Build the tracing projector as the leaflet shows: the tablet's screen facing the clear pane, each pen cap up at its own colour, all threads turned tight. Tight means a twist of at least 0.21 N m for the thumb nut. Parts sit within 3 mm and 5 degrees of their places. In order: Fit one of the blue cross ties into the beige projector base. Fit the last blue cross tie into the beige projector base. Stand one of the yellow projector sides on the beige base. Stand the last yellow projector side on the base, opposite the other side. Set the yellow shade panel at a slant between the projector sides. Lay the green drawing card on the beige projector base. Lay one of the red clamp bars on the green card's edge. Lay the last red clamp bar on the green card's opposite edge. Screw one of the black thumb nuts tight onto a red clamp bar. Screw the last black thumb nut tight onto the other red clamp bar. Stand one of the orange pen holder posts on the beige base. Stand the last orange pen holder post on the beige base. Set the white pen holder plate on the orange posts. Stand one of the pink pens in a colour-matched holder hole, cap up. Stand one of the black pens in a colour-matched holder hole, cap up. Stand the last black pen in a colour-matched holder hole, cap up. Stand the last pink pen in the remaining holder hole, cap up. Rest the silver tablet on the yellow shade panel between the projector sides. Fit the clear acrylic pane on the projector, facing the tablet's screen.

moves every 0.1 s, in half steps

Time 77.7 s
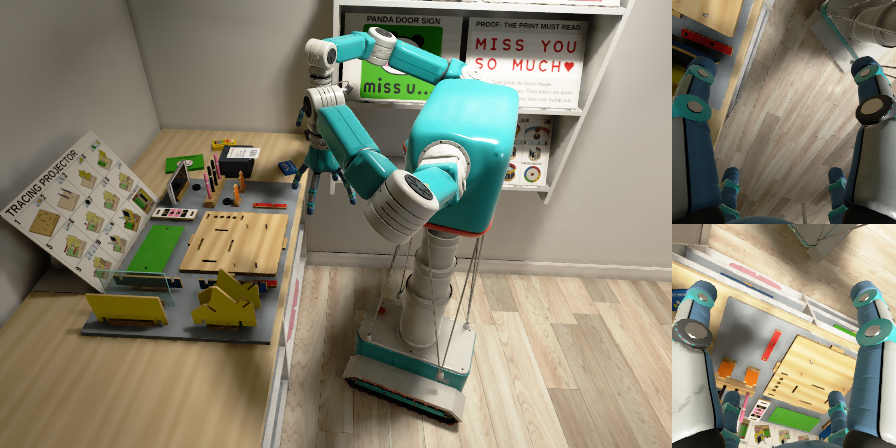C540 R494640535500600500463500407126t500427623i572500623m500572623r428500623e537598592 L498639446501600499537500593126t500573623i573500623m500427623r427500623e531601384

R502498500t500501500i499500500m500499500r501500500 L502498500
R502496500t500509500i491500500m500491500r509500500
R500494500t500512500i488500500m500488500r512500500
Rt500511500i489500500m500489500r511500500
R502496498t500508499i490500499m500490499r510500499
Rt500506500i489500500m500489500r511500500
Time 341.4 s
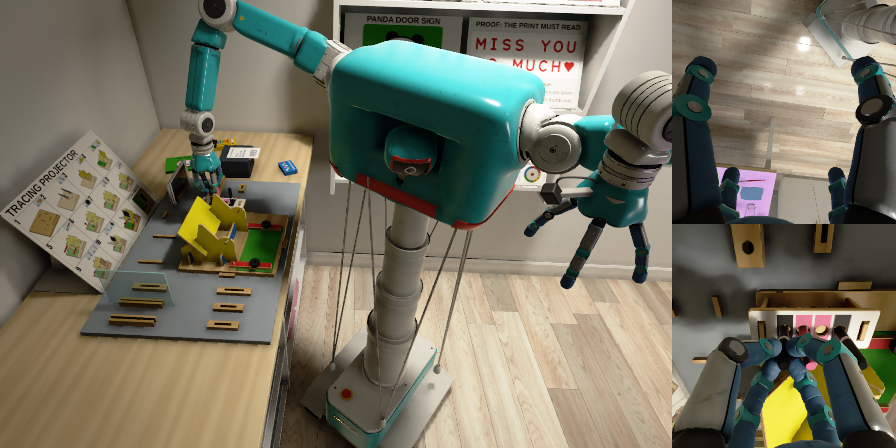C540 R410680508499600497566498425011t500487623i512500623m500512624r488500624e431563536 L593600357501600501422500562126t500573623i573500623m500427623r427500623e662561372

Rt500490500i510500500m500511500r489500500
R502496500t500492500
R502486502
R500476502
R500466502r499500500
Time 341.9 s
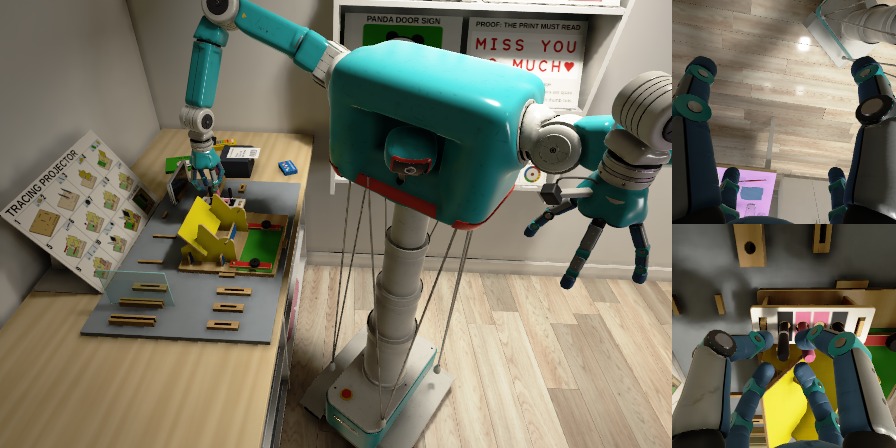C540 R410677508499600497566498425029t500479623i521500623m500522624r478500624e433562540 L593600357501600501422500562126t500573623i573500623m500427623r427500623e662561372

R502462500e517486528
R502466500e512472501
R500472500e507472491
R500482500e505486495
R502492502e502494498
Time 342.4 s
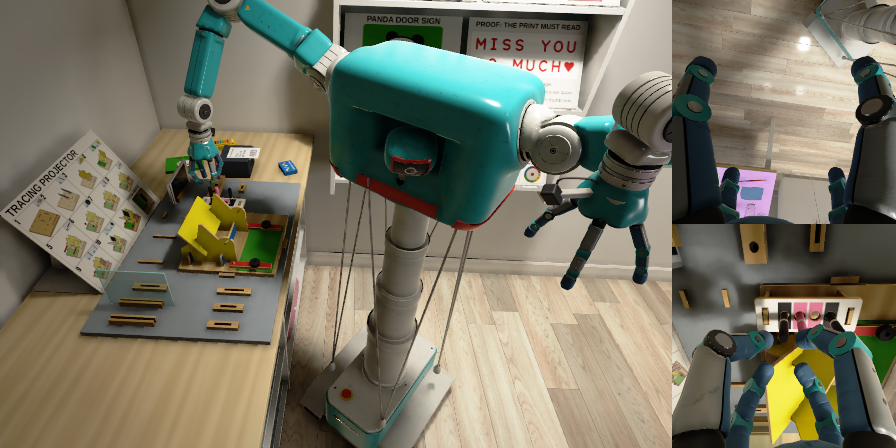C540 R410671508499600497566498425030t500479623i522500623m500522624r478500624e436557542 L593600357501600501422500562126t500573623i573500623m500427623r427500623e662561372

hold
hold
hold
hold
R498496504
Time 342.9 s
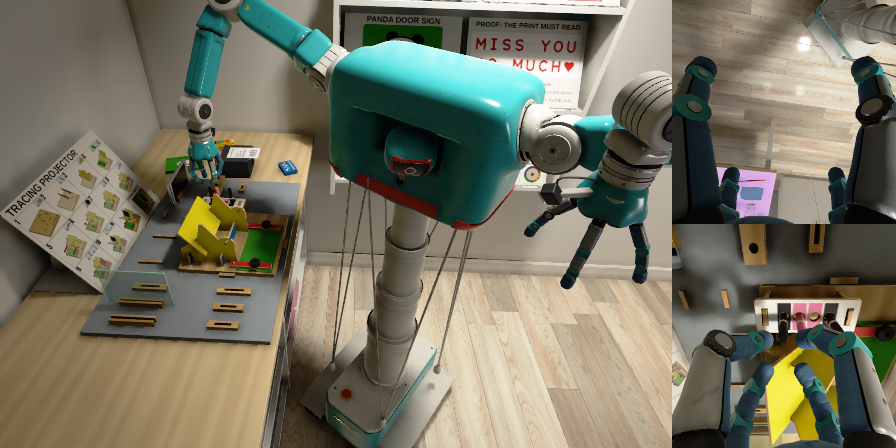C540 R410671509499600497566498425030t500479623i522500623m500522624r478500624e436557542 L593600357501600501422500562126t500573623i573500623m500427623r427500623e662561372

R497494506500502502500e503500506
R495494505e503502510
R495492507502502502500e505502511
R493492509e505502513
R495492509500502502500e506502515
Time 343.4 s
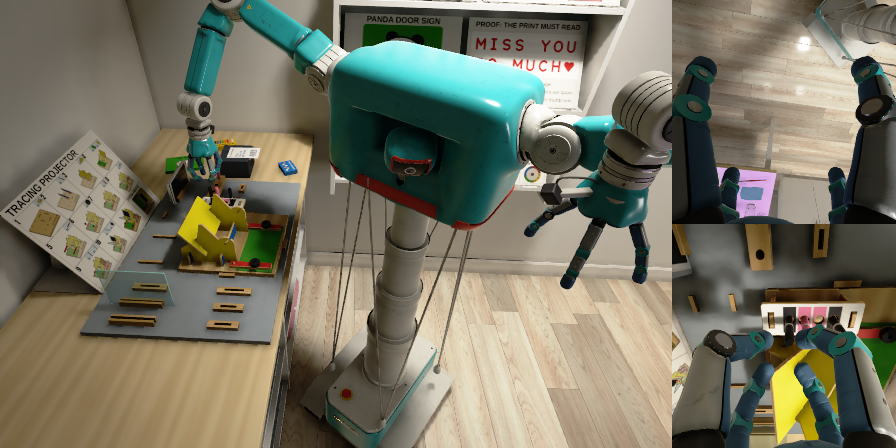C540 R408669510497600497565500424030t500479623i522500623m500522624r478500624e437557544 L593600357501600501422500562126t500573623i573500623m500427623r427500623e662561372

R495492511500502502500e506502515
R497494510e506506517
R497494508500502502500e506508517
R497496506e504510517
Re504512517
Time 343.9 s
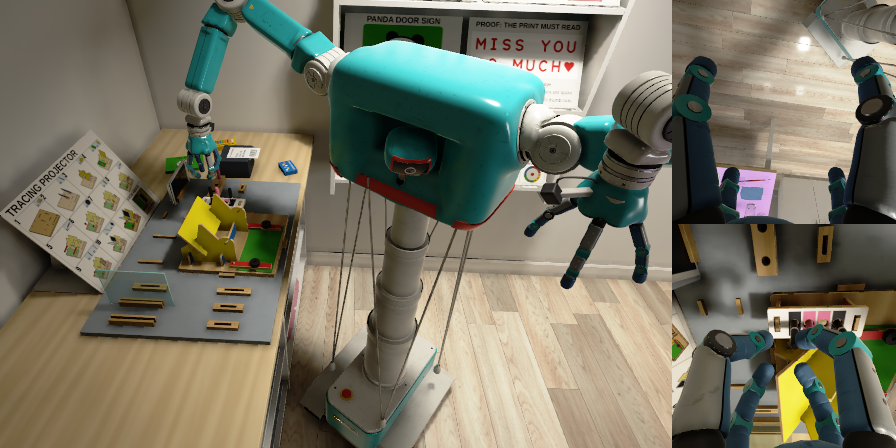C540 R407668513496600497564500423030t500479623i522500623m500522624r478500624e439558549 L593600357501600501422500562126t500573623i573500623m500427623r427500623e662561372

R502500500
R504502498500500498500e501514512
R504502497e500516514
R503502492498498498500e499516510
R505502493e497512506
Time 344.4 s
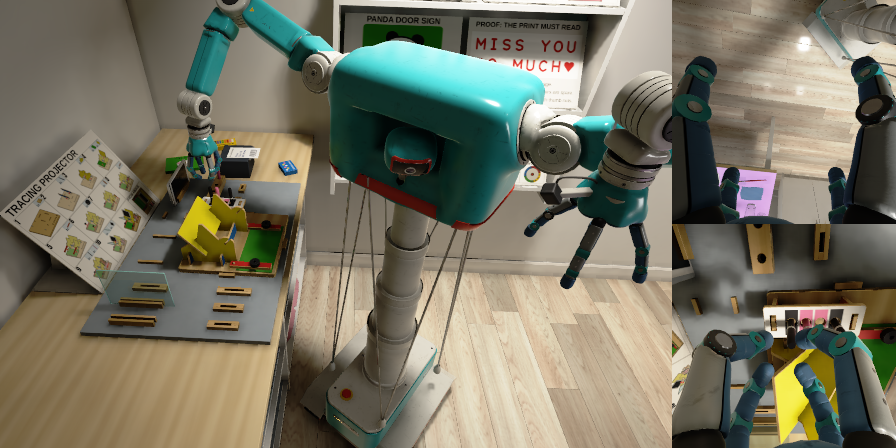C540 R408669512498600496564499424030t500479623i522500623m500522624r478500624e439562552 L593600358501600501422500562126t500573623i573500623m500427623r427500623e662561372

R505502493500498498500e497512506
R505502491
R505502491500496500500
R505502493
R505500493500498498500
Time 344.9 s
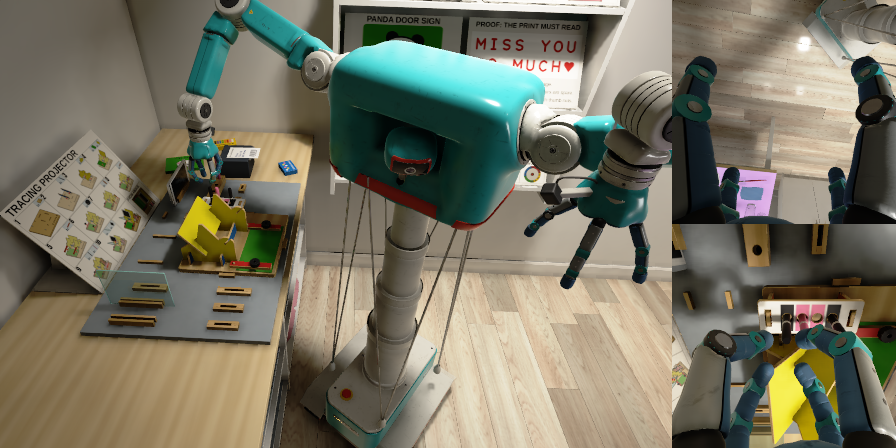C540 R409670509499600497566499425030t500479623i522500623m500522624r478500624e438564552 L593600357501600501422500562126t500573623i573500623m500427623r427500623e662561372

R505500495
hold
R500498498
hold
hold
hold
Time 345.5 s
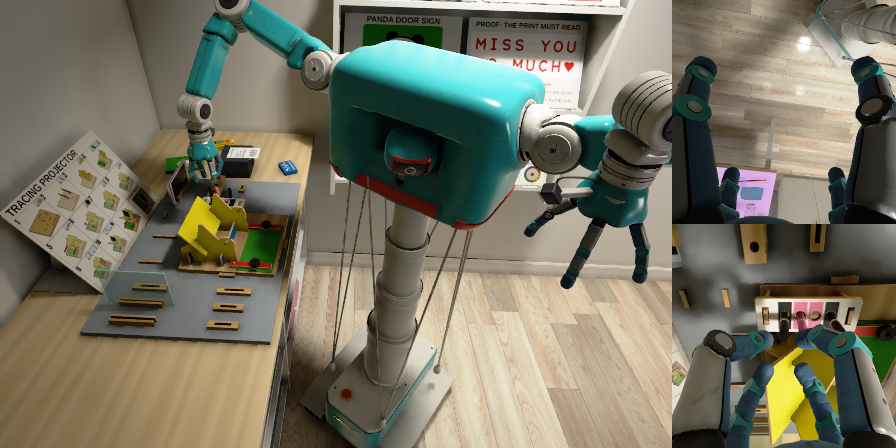C540 R410671508499600497566498425030t500479623i522500623m500522624r478500624e438565552 L593600357501600501422500562126t500573623i573500623m500427623r427500623e662561372

R507496529
R511492560500498500500
R510490588
R505490605
R494492616504498498500
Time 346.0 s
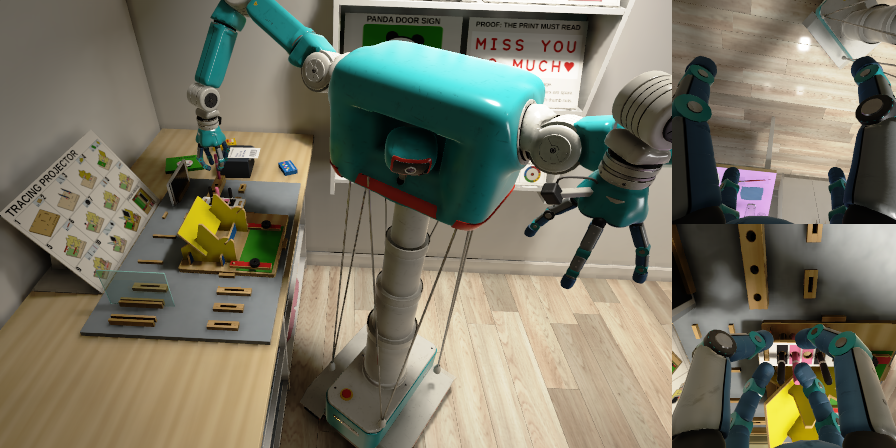C540 R411669529499600497567498426030t500479623i522500623m500522624r478500624e443556554 L593600358501600501422500562126t500573623i573500623m500427623r427500623e662561372

R484494615506496497500
R474498612
R467500605
R463502586
R469504561
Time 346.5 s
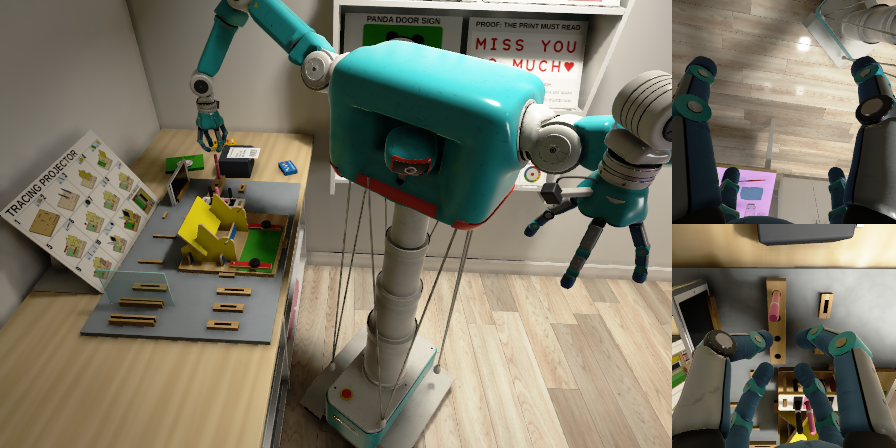C540 R403670555500600499568499427030t500479623i522500623m500522624r478500624e445556556 L593600358501600501422500562126t500573623i573500623m500427623r427500623e662561372

R482502532
hold
R500498500
hold
R500500500t500503501i495500500m500495500r505500500
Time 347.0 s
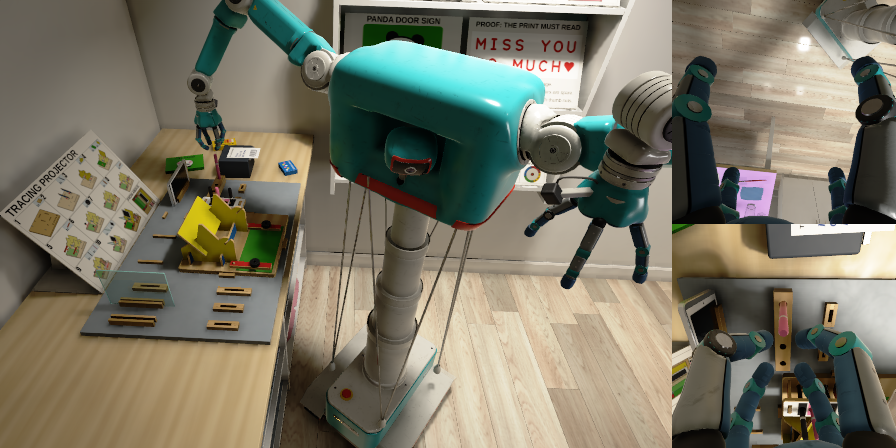C540 R402670558500600499568500427030t500479623i522500623m500522624r478500624e444558556 L593600358501600501422500562126t500573623i573500623m500427623r427500623e662561372

R502508502500502502500t500504501m500494500r506500500
R503516504t500505500i494500499m500494499r506500499
R502528502t500506499i494500499m500493499r507500499
R500536502t500506500i495500500m500494500r506500500
R500536500t500505500i496500500m500495500r505500500
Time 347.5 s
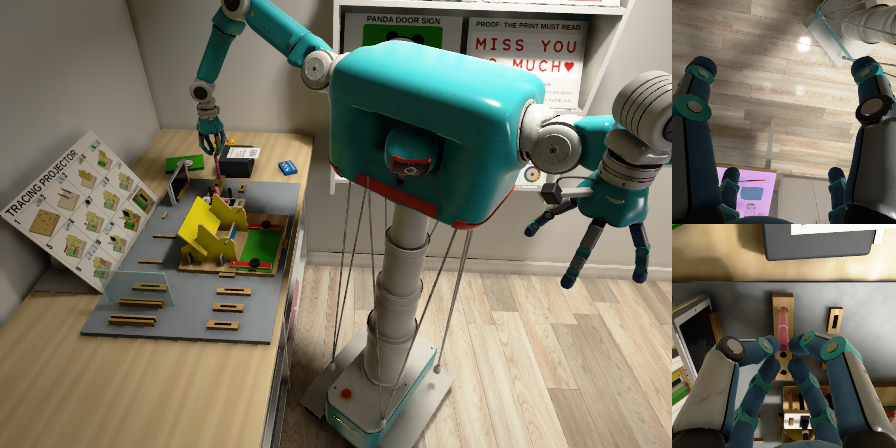C540 R402677558499600499568500426013t500487623i514500623m500513624r487500623e442562556 L593600358501600501422500562126t500573623i573500623m500427623r427500623e662561372

R500532500t500505500i496500500m500495500r505500500
R500522500t500506500i495500500m500494500r506500500
R502516500t500505500i495500500m500494500r506500500
Rt500501499i498500499m500497498r502500498
Rt500505496i492500495m500490494r508500495
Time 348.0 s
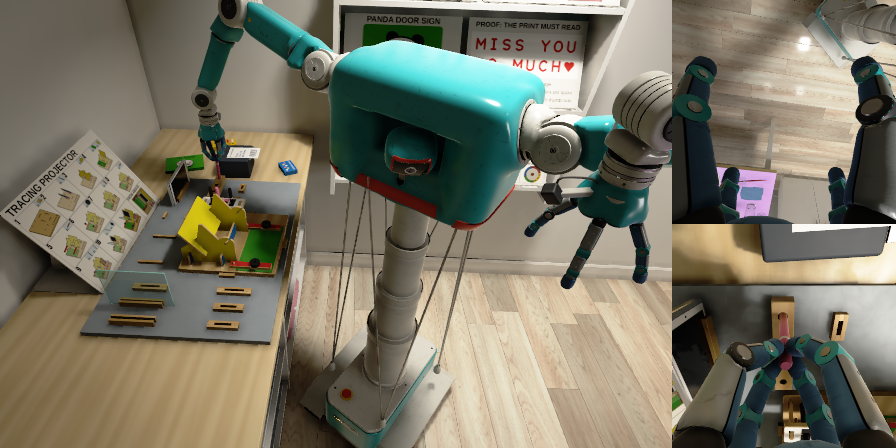C540 R402682558499600499568500426007t500490624i511500624m500511624r490500624e440566555 L593600357501600501422500562126t500573623i573500623m500427623r427500623e662561372

Rt500509493i486500491m500484489r514500490
Rt500512493i484500490m500482489r517500490
Rt500511494r516500490
hold
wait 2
R500470500
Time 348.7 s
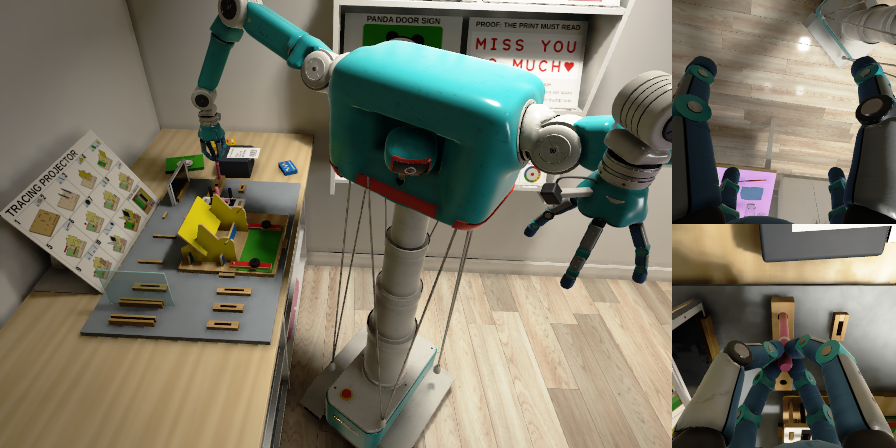C540 R402682558499600499568500426005t500491623i510500622m500509623r492500623e439566555 L593600358501600501422500562126t500573623i573500623m500427623r427500623e662561372

R500442500
R504426498
R511430493
R521440476
R533452458500500500500
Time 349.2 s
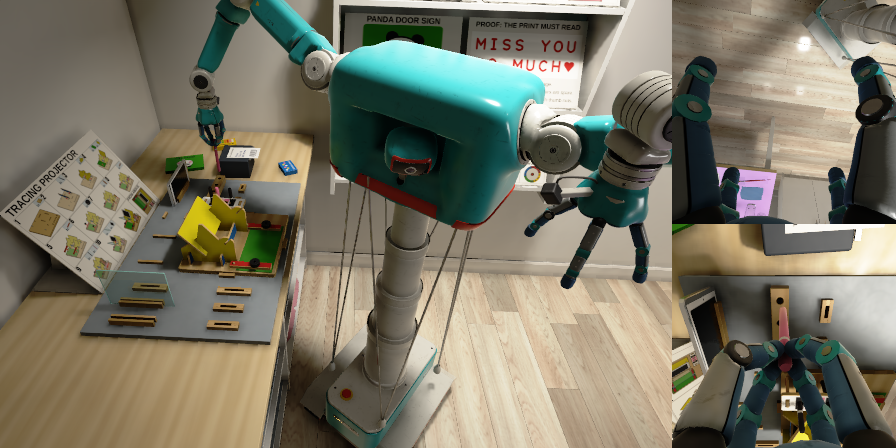C540 R404666556499600499567500426005t500491623i510500622m500509623r492500623e447554556 L593600358501600501422500562126t500573623i573500623m500427623r427500623e662561372

R545462431
R547474407
R543486390
R538494384500502498500
R530498381
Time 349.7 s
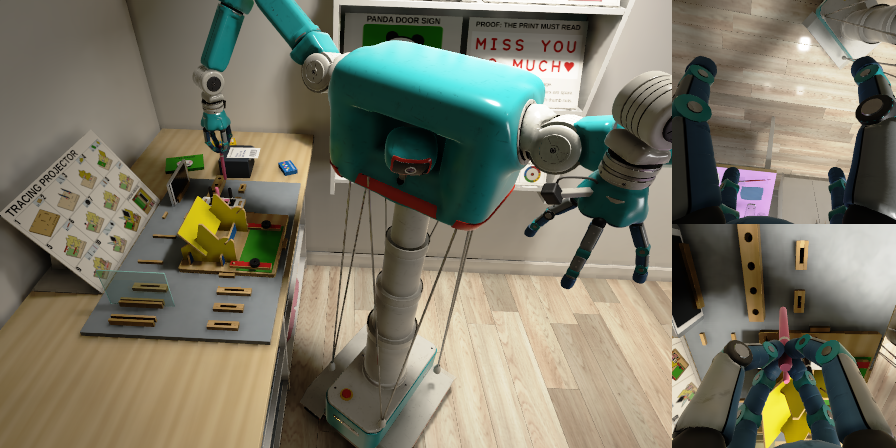C540 R416660531499600500568500426005t500491623i510500622m500509623r492500623e450546552 L593600357501600501422500562126t500573623i573500623m500427623r427500623e662561372

R524502384
R514502403
R507502426
R503500460
R502498486498500500500
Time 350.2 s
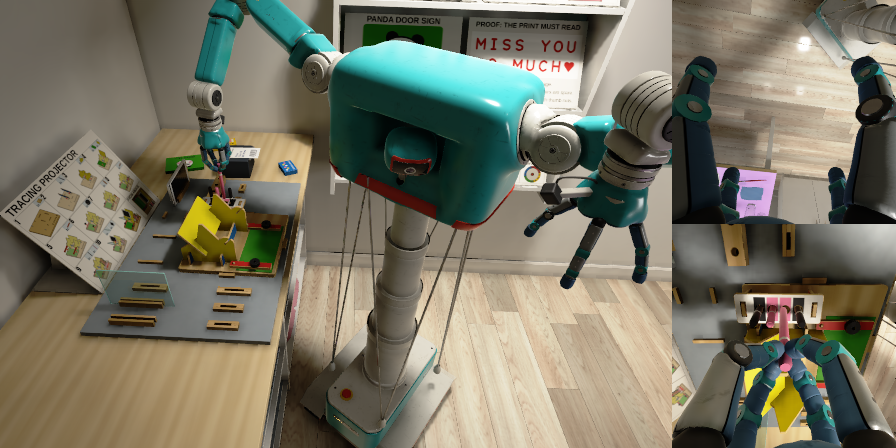C540 R419661508500600500567500426005t500491623i510500622m500509623r492500623e443554551 L593600357501600501422500562126t500573623i573500623m500427623r427500623e662561372

hold
hold
hold
R502502502498500500500
R504508502496500500500
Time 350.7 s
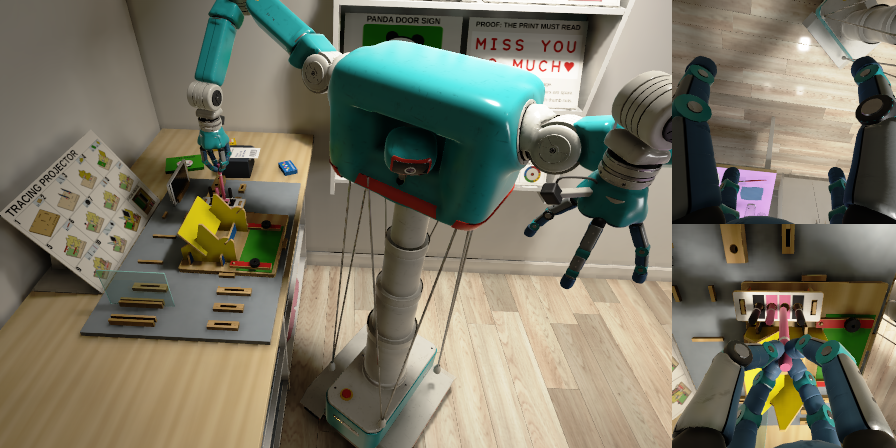C540 R420661508500600499567499426005t500491623i510500622m500509623r492500623e443554551 L593600357501600501422500562126t500573623i573500623m500427623r427500623e662561372

R504510502
R502510502
R500510502
R500510500
R502510500
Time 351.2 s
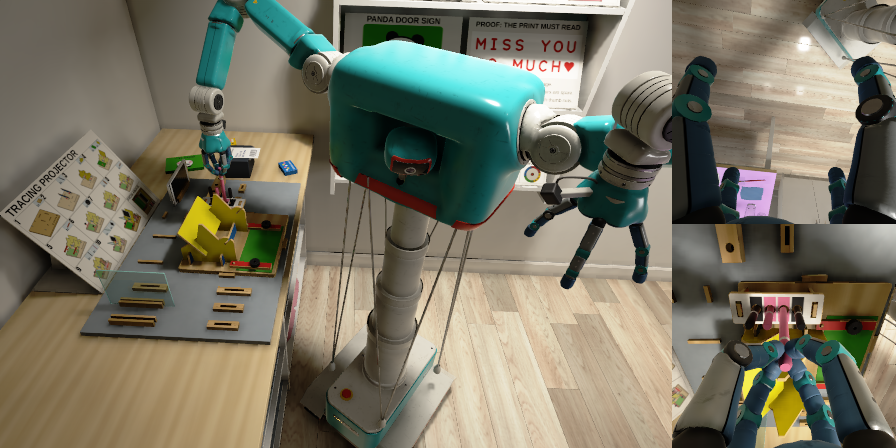C540 R420664508501600498567498426005t500491623i510500622m500509623r492500623e441556551 L593600357501600501422500562126t500573623i573500623m500427623r427500623e662561372

R502508500
R500508502
R500510500
R500510500
R500508500
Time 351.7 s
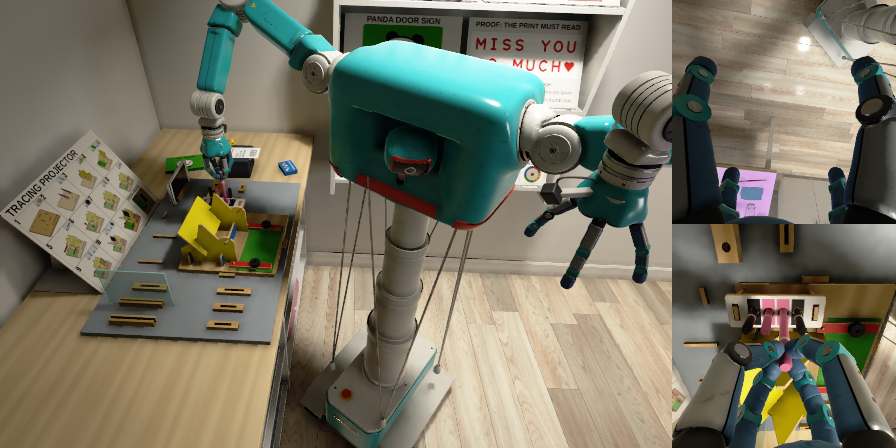C540 R420667508501600498567498426005t500491623i510500622m500509623r492500623e440559551 L593600357501600501422500562126t500573623i573500623m500427623r427500623e662561372

R500508502
R502510502
R502510500
R500510500m500482489r515500491
R500508500
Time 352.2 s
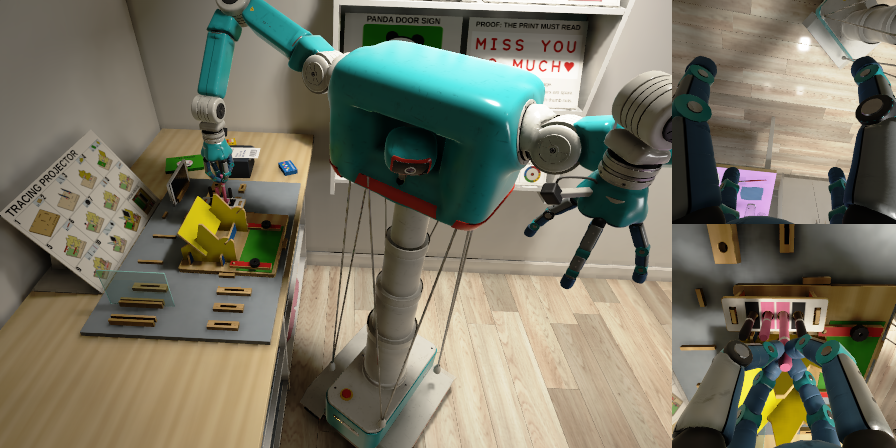C540 R420670508501600498567498426005t500491623i510500622m500509623r492500623e439562552 L593600357501600501422500562126t500573623i573500623m500427623r427500623e662561372

R500508500
R500510500
R500510500
R500510502
R502508500
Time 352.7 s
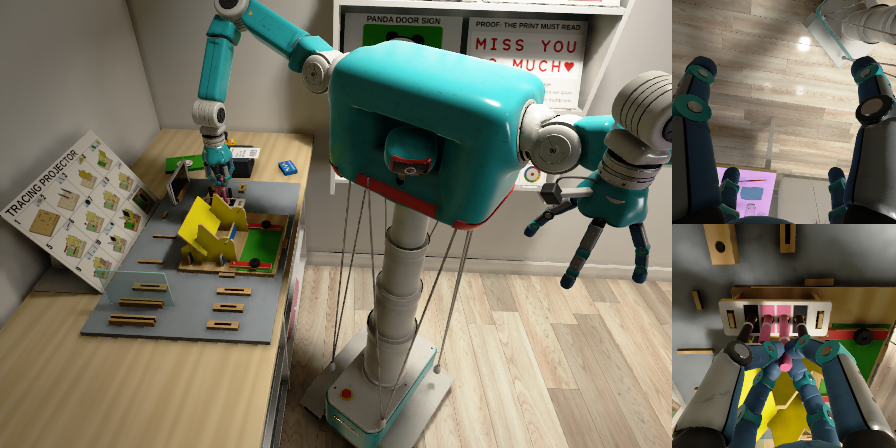C540 R420674508501600498567498426005t500491623i510500622m500509623r492500623e438565552 L593600357501600501422500562126t500573623i573500623m500427623r427500623e662561372

R502508500
R500508500
R500510500
R500510500
R500510500
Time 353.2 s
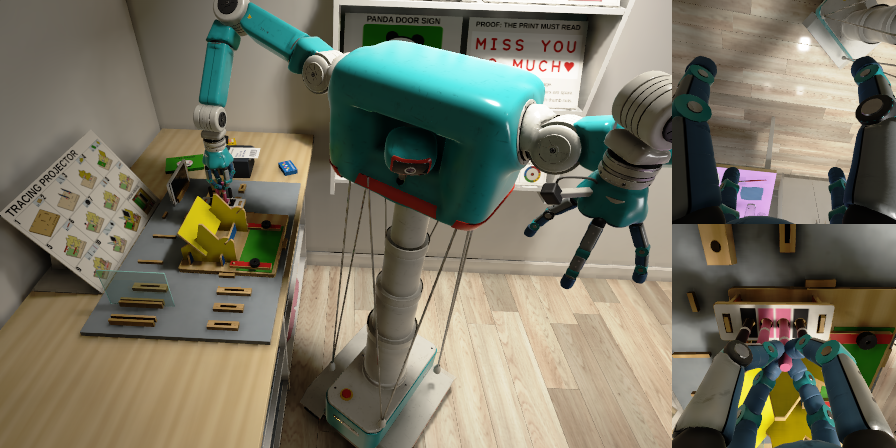C540 R420677508501600498567498426005t500491623i510500622m500509623r492500623e436568552 L593600357501600501422500562126t500573623i573500623m500427623r427500623e662561372

R500508502
R500508502
R502510500
R502510500
R500510500
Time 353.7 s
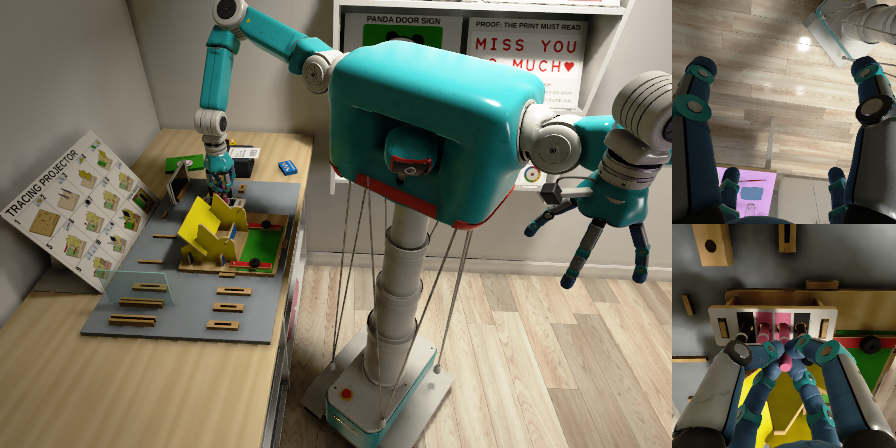C540 R420680508501600498567498426005t500491623i510500622m500509623r492500623e436571552 L593600357501600501422500562126t500573623i573500623m500427623r427500623e662561372

R500508500
R500506500
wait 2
Rt500510494i486500492m500483489r514500492
Rt500505498i493500497m500491496r507500497
R500496502t500499500i501500500m500500501r499500500
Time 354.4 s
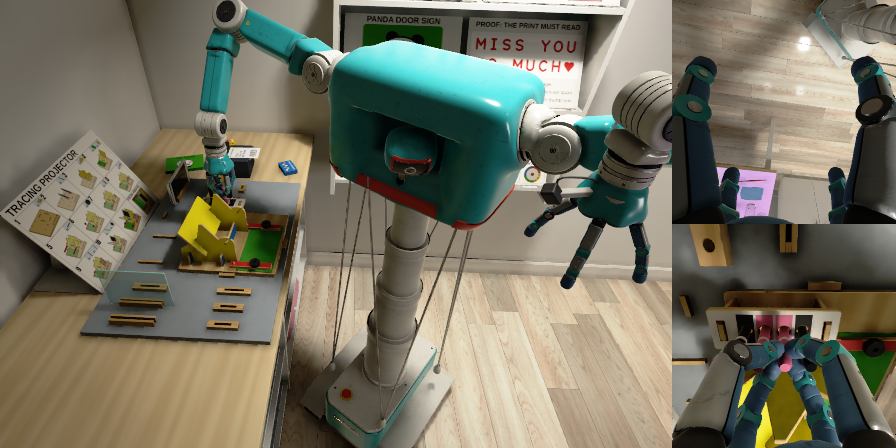C540 R420681508501600498567498426005t500491623i510500622m500509623r491500623e435572552 L593600357501600501422500562126t500573623i573500623m500427623r427500623e662561372

Rt500498500i502500500m500502500r498500500
Rt500497499i503500499m500503499r497500499
Rt500497500i503500500m500504499r497500500
R502498500t500492500i508500500m500509499r491500500
Rt500491500i508500500m500509500r490500500
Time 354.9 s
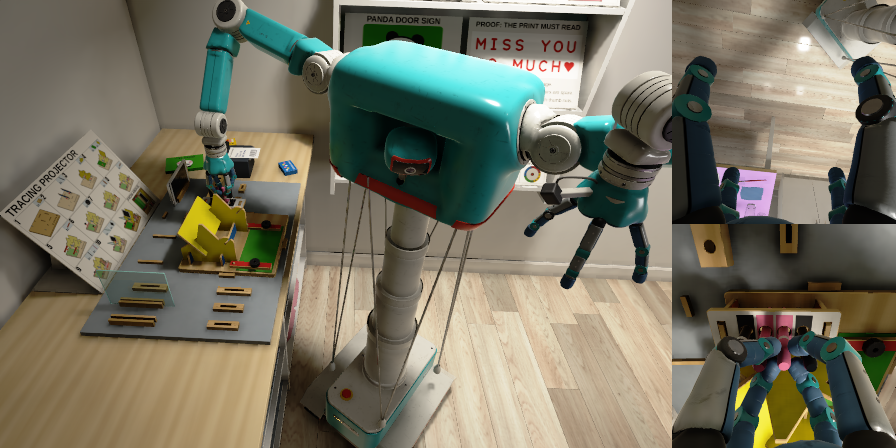C540 R420681508501600498567498426015t500486623i515500623m500514623r487500623e435572552 L593600357501600501422500562126t500573623i573500623m500427623r427500623e662561372

Rt500493500i507500500r492500500
R500498500t500496500
Ri502500501
R500494500t500497500i503500500m500503500r497500500
R500474500i503500500
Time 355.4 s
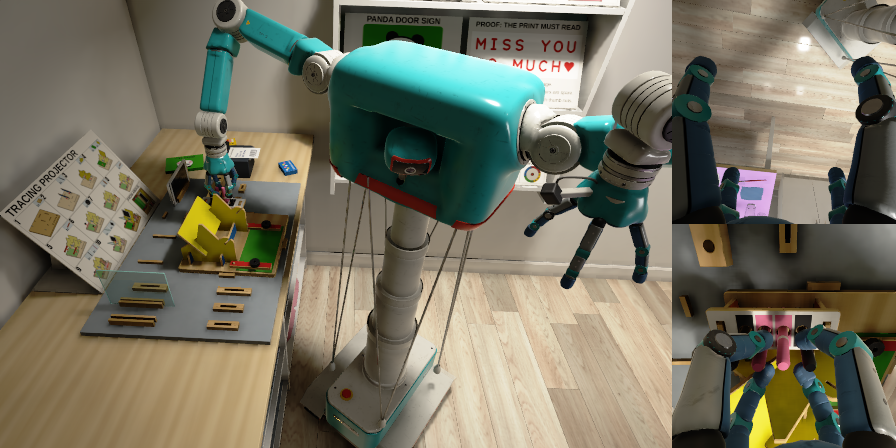C540 R420681508501600498567498426030t500478623i522500623m500521623r479500623e435572552 L593600357501600501422500562126t500573623i573500623m500427623r427500623e662561372

R498454504i502500500
R492444517500506500500
R484440532500514500500
R465436554500536498500
R447434570502560498500
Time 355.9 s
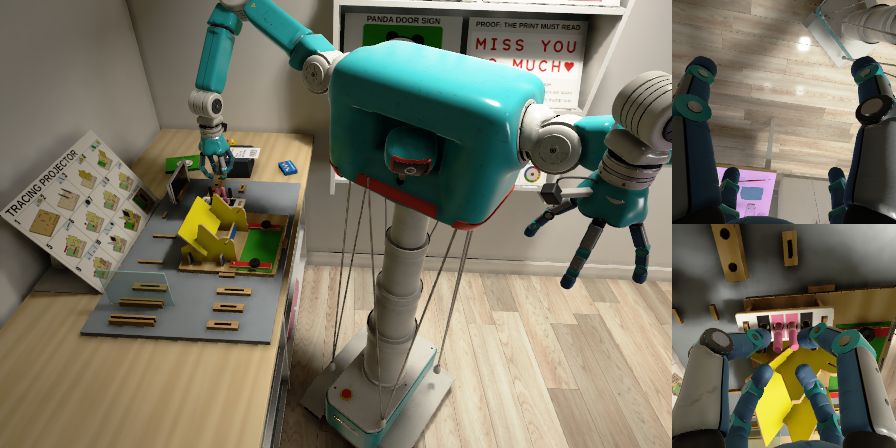C540 R416667514501600498557498418034t500476623i524500623m500524623r477500623e442556551 L593600357501600501422500562126t500573623i573500623m500427623r427500623e662561372

R433444574502572500500
R425460572502574500500
R417482567502574498500
R414498562502576498500
R413516554502576500500
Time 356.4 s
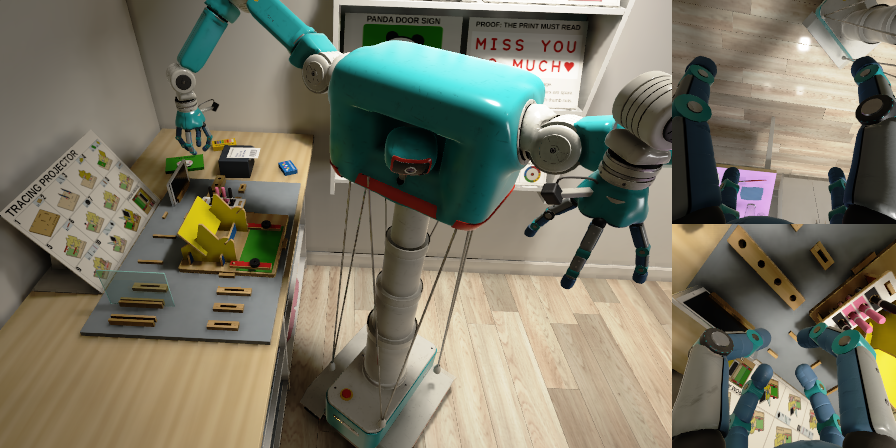C540 R395658533501600499491499400034t500476623i524500623m500524623r477500623e443554552 L593600358501600501422500562126t500573623i573500623m500427623r427500623e662561372

R411532550502574502500
R414552542502572502500
R419566537502572500500
R441570525502556500500
R462566516502540502500
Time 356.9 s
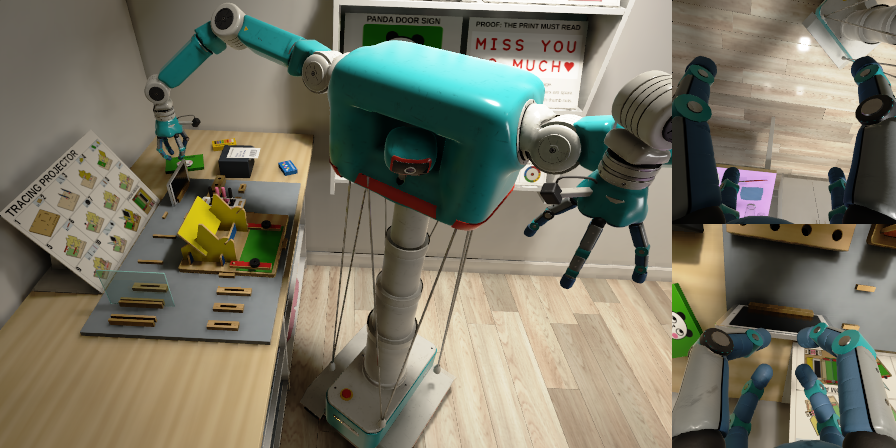C540 R374673543501600499433500425034t500476623i524500623m500524623r477500623e433579552 L593600358501600501422500562126t500573623i573500623m500427623r427500623e662561372

R483538508502520502500
R496510502502506502500
hold
hold
R494508501500502500500t500503500i497500500m500496500r503500500
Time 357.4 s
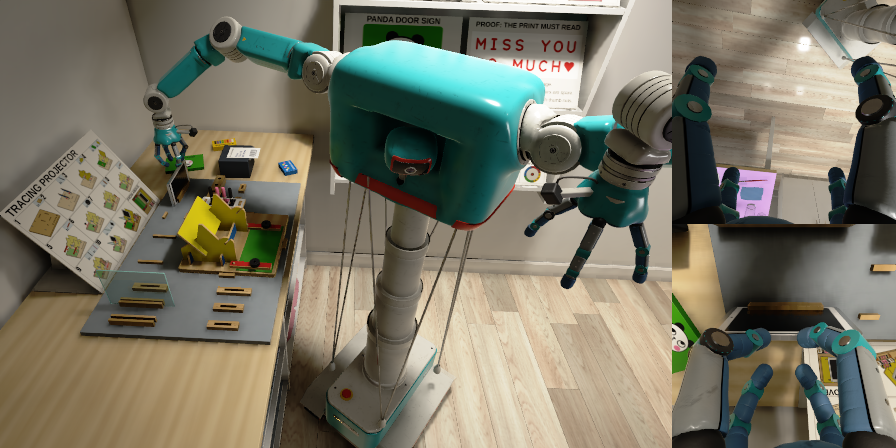C540 R372678544500600500427500432034t500476623i524500623m500524623r477500623e432585551 L593600357501600501422500562126t500573623i573500623m500427623r427500623e662561372

R492518501t500504500i496500500m500495500r504500500
R494530499500502500500t500504500i496500500r504500500
R498536500t500504500i496500500m500495500r504500500
R500538500t500504500i496500500m500495500r504500500
R502532502t500504500i496500500m500495500r504500500
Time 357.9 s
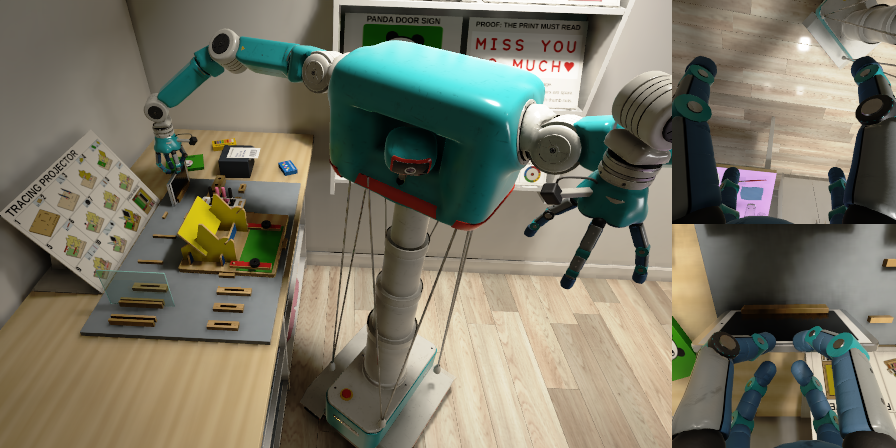C540 R370686544500600500426500433022t500482623i519500623m500517623r482500623e430593549 L593600357501600501422500562126t500573623i573500623m500427623r427500623e662561372

R502524502t500504500i496500500m500495500r505500500
R500516500t500504500i495500500m500495500r505500500
Rt500504500m500495500r505500500
R500500500i495500500r505500500
Rt500501500i499500500m500498499r501500500
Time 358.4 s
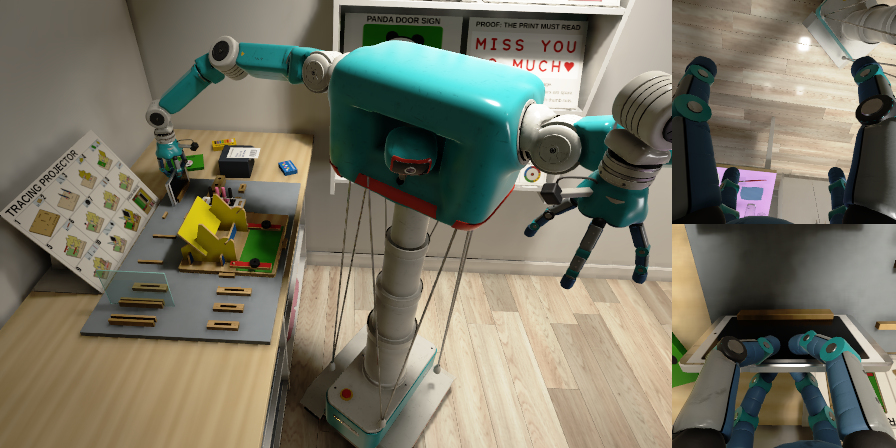C540 R370690544500600500426500433012t500486623i514500624m500512624r487500624e430596548 L593600357501600501422500562126t500573623i573500623m500427623r427500623e662561372

Rt500513493i481500489m500480488r518500489
Rt500524482i466500472m500466471r533500472
Rt500531474i460500459m500459458r540500459
Rt500527478i462500464m500463463r536500465
Rt500521485i468500474m500468473r531500475
R500492500t500523484i466500471m500466470r533500472
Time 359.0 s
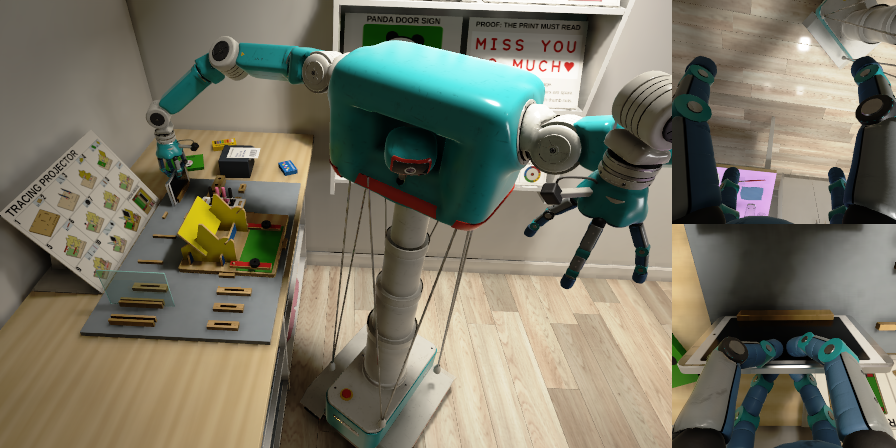C540 R370691544500600500426500433007t500489622i512500622m500510622r490500622e430597548 L593600357501600501422500562126t500573623i573500623m500427623r427500623e662561372

R500466500t500520486i469500475m500469474r529500476
R502436500m500469475
R513414493t500521484i467500472m500468472r531500474
R526404483t500521485i468500473m500468473r530500475
R544400467498500496500t500523483i466500470m500466470r532500472
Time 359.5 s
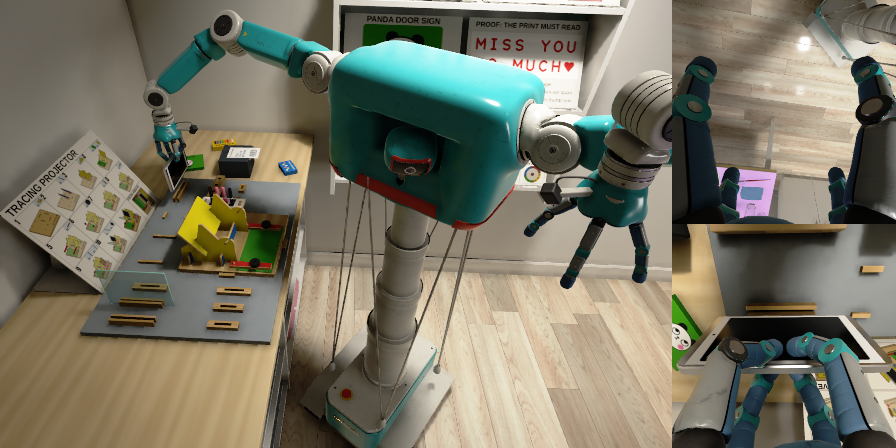C540 R374672541500600500426500433007t500489622i512500622m500510622r490500622e433581552 L593600358501600501422500562126t500573623i573500623m500427623r427500623e662561372

R562402451499500490500t500525480i463500465m500463465r535500467
R574414436498500480500t500528477i461500460m500461459r538500462
R577428427498500468500
R577446415499500462500
R574462406497500459500
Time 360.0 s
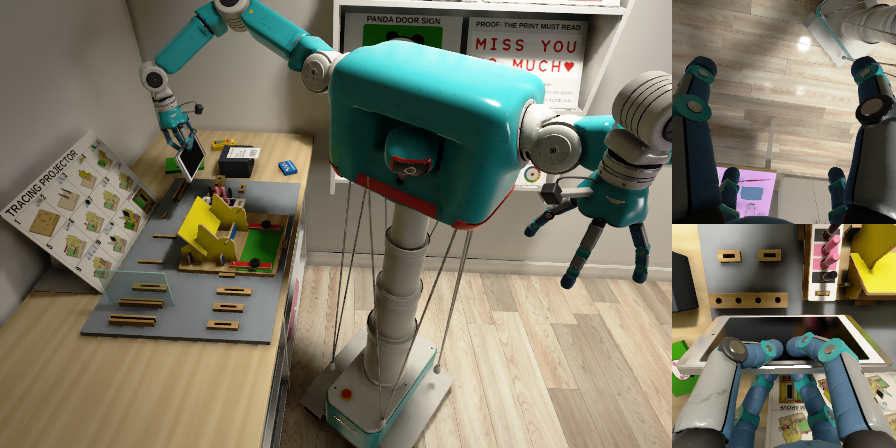C540 R395653522524597499428517433007t500489621i512500622m500510622r490500622e437564552 L593600358501600501422500562126t500573623i573500623m500427623r427500623e662561372

R571478398497502457500
R567492393497502457500
R560510388499500462500e458582467
R552526387498500466500e457588455
R542540384497500477500e459588443
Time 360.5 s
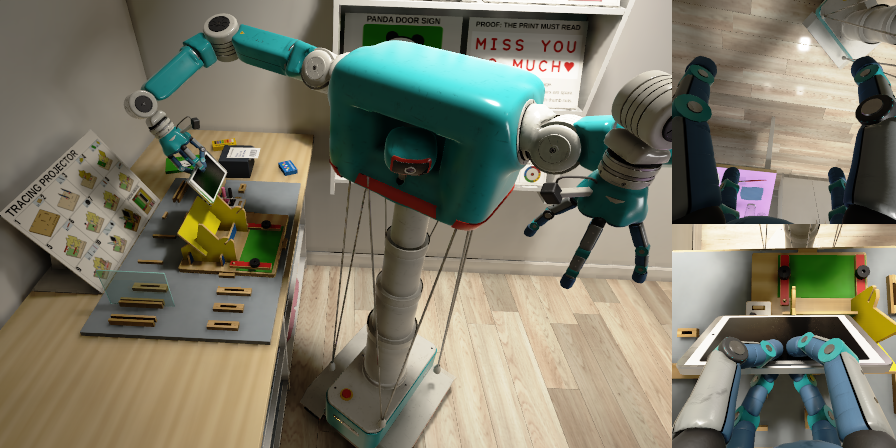C540 R411655493556583497438540432007t500489621i512500622m500510622r490500622e428582545 L593600357501600501422500562126t500573623i573500623m500427623r427500623e662561372

R531548393499500490500
R521546408498500496500
R512540433
R506522464
hold
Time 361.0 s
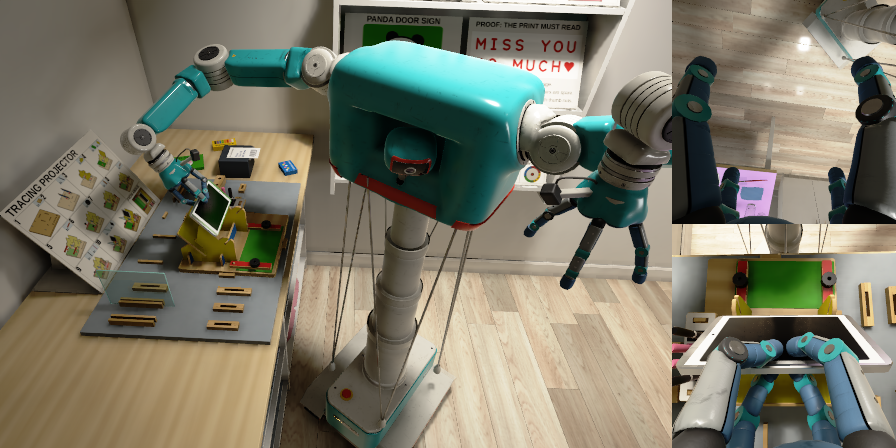C540 R415665474559581497439542432007t500489621i512500622m500510622r490500622e423598533 L593600357501600501422500562126t500573623i573500623m500427623r427500623e662561372

hold
R500496502
R500498502
R506502503499502506500
R513506506497502510500
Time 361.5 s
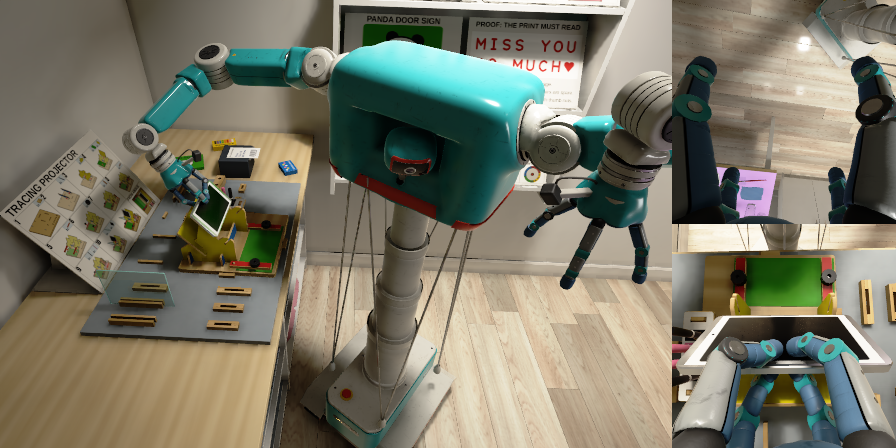C540 R416666475556583496437539433007t500489621i512500622m500510622r490500622e423597533 L593600357501600501422500562126t500573623i573500623m500427623r427500623e662561372

Rt500527478i461500459m501461459
hold
R500502500
R500508500
R502506502
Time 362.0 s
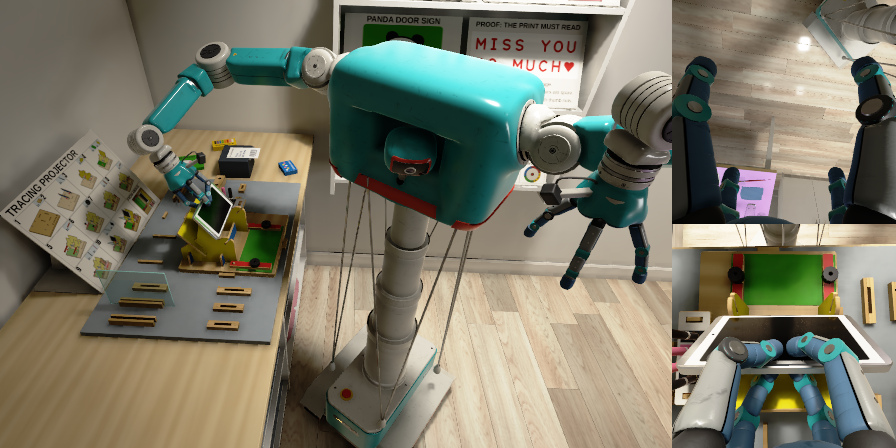C540 R417668475555583495437538432007t500489621i512500622m500510622r490500622e424597535 L593600357501600501422500562126t500573623i573500623m500427623r427500623e662561372

R502502502
R502502502
R500504500
R500502500
hold
hold
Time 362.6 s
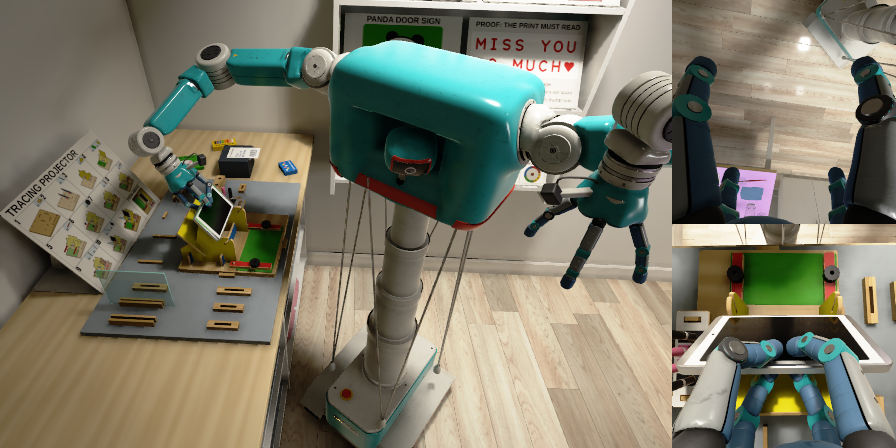C540 R417669475555583495437538432007t500489621i512500622m500510622r490500622e424598535 L593600357501600501422500562126t500573623i573500623m500427623r427500623e662561372

R500496500
R500494500
hold
R500494500
R500498498
R500500500
